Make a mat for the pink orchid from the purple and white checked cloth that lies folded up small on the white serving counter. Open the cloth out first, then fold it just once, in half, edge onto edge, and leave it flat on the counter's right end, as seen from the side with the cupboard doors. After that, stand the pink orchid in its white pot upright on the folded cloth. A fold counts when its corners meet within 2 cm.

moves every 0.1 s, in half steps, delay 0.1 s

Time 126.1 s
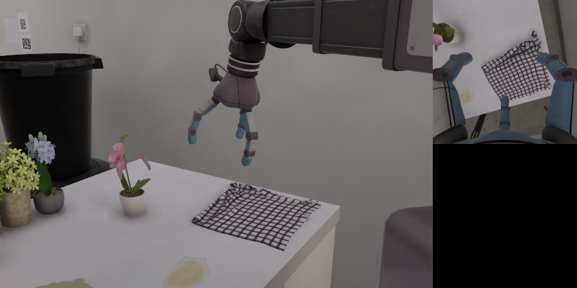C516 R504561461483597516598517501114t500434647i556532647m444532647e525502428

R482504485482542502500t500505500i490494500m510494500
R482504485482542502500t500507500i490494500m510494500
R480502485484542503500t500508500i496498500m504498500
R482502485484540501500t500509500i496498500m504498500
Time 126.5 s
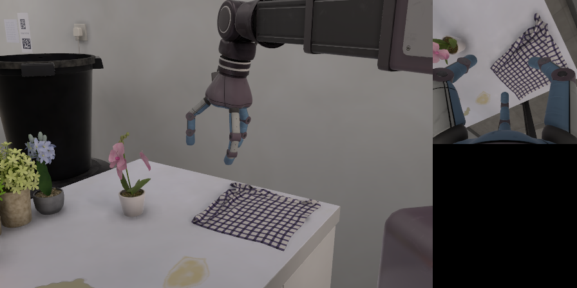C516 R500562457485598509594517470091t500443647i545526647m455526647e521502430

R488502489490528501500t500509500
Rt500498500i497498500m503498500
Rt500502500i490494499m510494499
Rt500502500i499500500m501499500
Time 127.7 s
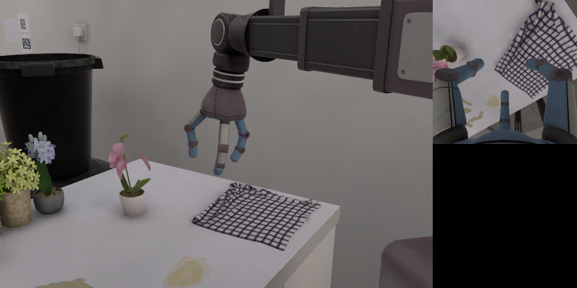C516 R499570456486599507591516461081t500451647i542524647m458524647e519510430

R500568500e497554503
R500566500e499554503
R500566500e501554502
R500566500e501554502
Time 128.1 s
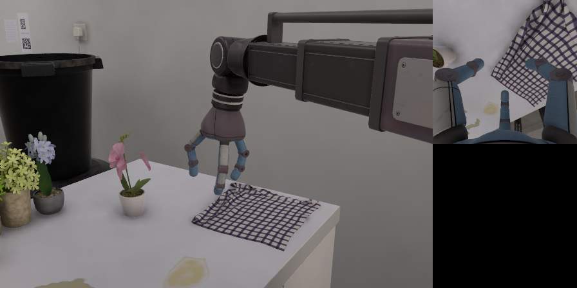C516 R499580456486599506591515461081t500451647i542524647m458524647e519520430

R500566500e501554502
R500562500e501554502
R500554500e502554499
R500538500e502538499
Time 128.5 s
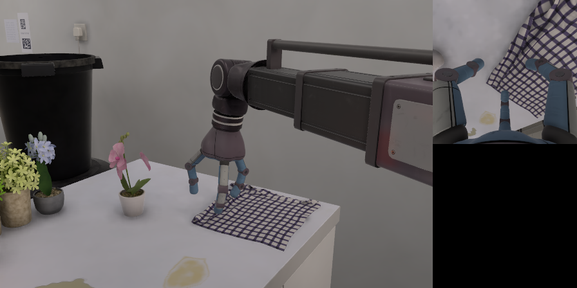C516 R499590456486599507591516461081t500451647i542524647m458524647e519530430

hold
hold
hold
R486498509
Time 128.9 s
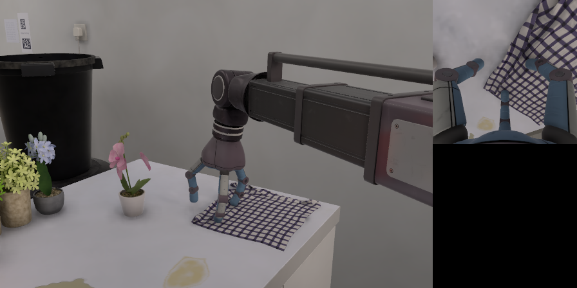C516 R499593456485599507591516461082t500451647i542524647m458524647e519532430

R471500516
R461500521
R459500522
R459500522
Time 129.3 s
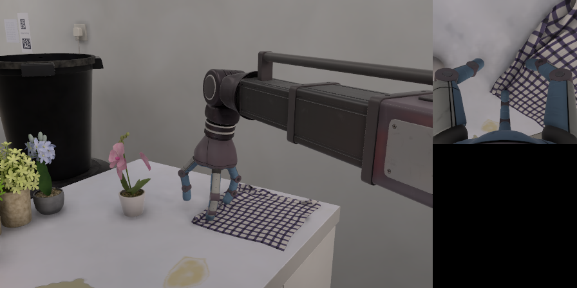C516 R493593459486599507591516461082t500451647i542525646m458524647e514532433

R459500522
R459500522
R461500521
R459500522
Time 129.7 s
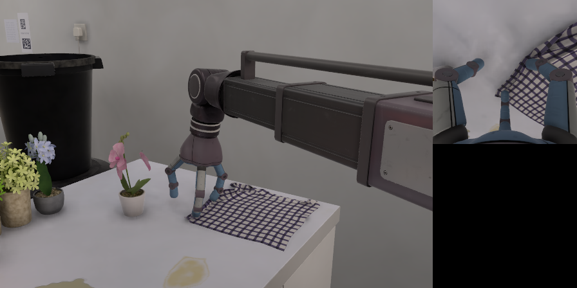C516 R486593463486599507591516461082t500451647i542525646m458525647e507532437

R463500521
R473500515
hold
Rm499498500
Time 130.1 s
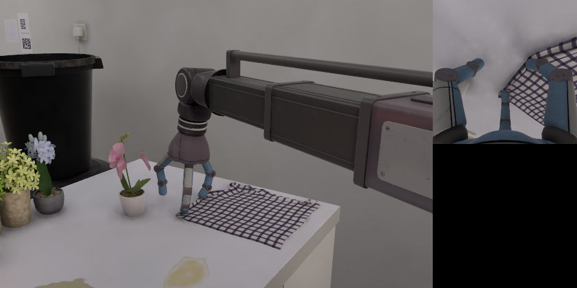C516 R481593466486599507591516461082t500451647i542525646m458526647e503532440

hold
hold
R500496500m499497500
R500486500e500486500
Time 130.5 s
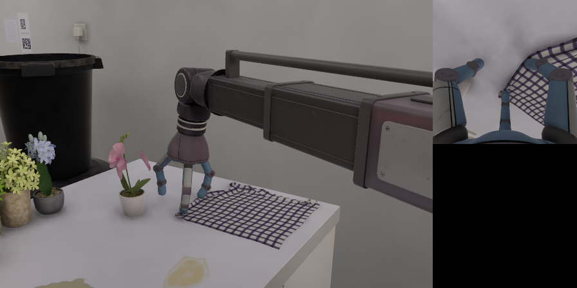C516 R481593466485599507591516461082t500451647i542525646m458525646e503532440

R500470500e500470500
R500454500m501500500e500456500
R500438500m501501500e502448499
R500430500e504446499
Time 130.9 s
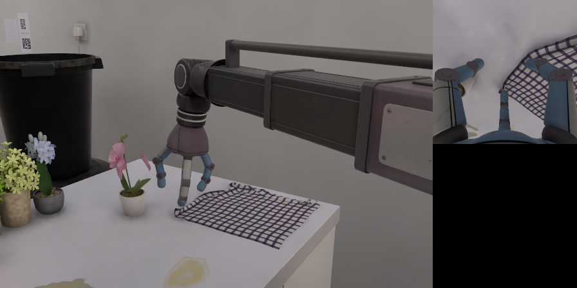C516 R481586466485599507591516461082t500451647i542525646m458524647e503525440

R500432500e504446499
R500434500e502446499
R500432500e500446500
R500434500e500446500
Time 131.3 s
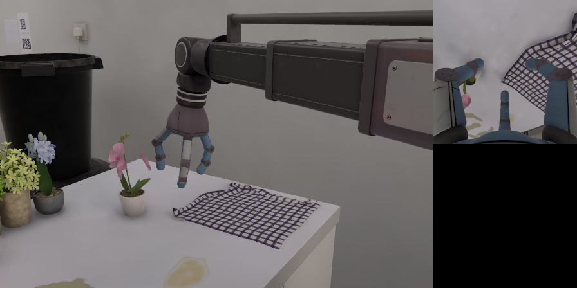C516 R481576466484599507590517461082t500451647i542525646m458524647e503515440

R500436500e500446500
R500436500e501446502
R500442500e499446503
R500454500e497454503
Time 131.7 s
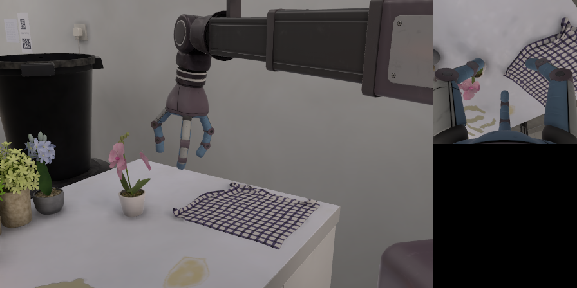C516 R481566466485599507590517461082t500451647i542525646m458524647e503505440

R500472500e499472503
hold
hold
hold
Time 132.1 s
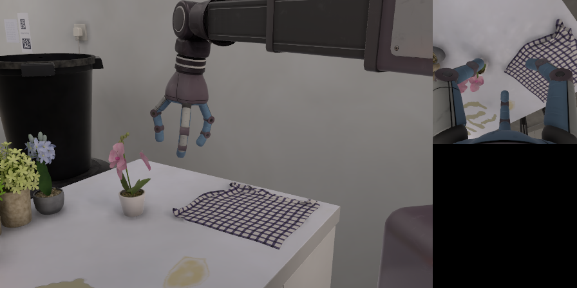C516 R481562466485599507591516461082t500451647i542525646m458524647e502502440

R537500505509488497500t500495500i505502500m496503500
R576498509517476494500t500489500i509505500m491506500
R607496511525468494500t500485500i514508500m486508500
R609494512527466493500t500483500i515509500m485509500
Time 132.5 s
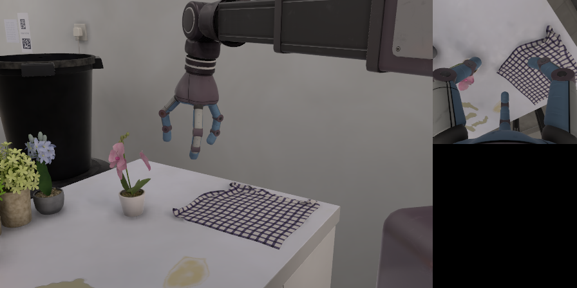C516 R491562467487598513595517473101t500441647i550529647m450529647e511502437

R607492511527466493500t500483500i516509500m484509500
R601492511525468492500t500482500i516509500m484509500
R570492509517478494500t500489500
Rt500494500
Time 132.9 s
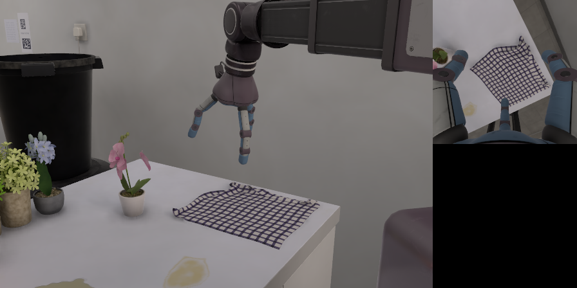C516 R509561470487596526599515494142t500419647i570540647m430541647e527502431

hold
R498500501
hold
hold
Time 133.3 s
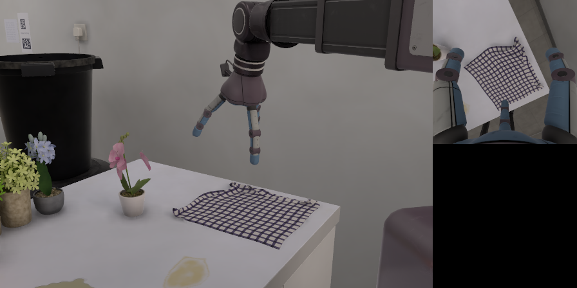C516 R510560470487596526599515495142t500418647i571541647m429541647e528502431

hold
R536508494487500492500t500503500i497499500m503498500
R574514488474500483500t500509500i492496500m507496500
R604516485465500476500t500512500i490494500m510494500
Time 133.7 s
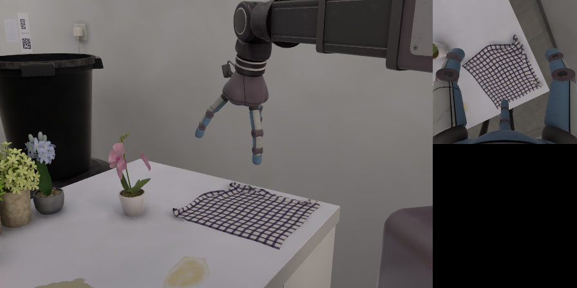C516 R515562469491598520599510495141t500422647i567539647m433539647e530502433

R603512485465500476500t500510499i491495499m509495499
R568506490475500483500t500508499i491495499m509495499
R532502496487500492500t500506499i491495499m509495499
Rt500505500i490494500m510494500
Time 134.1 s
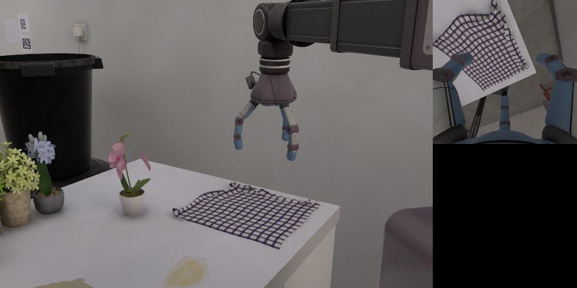C516 R529563466502600504600498494114t500434647i555532646m445532646e536502440

Rt500506500i489493500m511494500
Rt500507500i489493500m511494500
Rt500508500i489494500m511494500
Rt500508500i489494500m511494500
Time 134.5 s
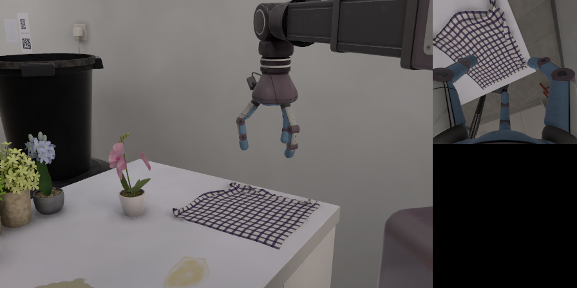C516 R529563466502600503600498494088t500442647i542524646m457525646e536502441

Rt500508500i489494500m510494500
Rt500509500i490494500m510494500
Rt500509500i495497500m509495500
Rt500512500i496498500m504497500
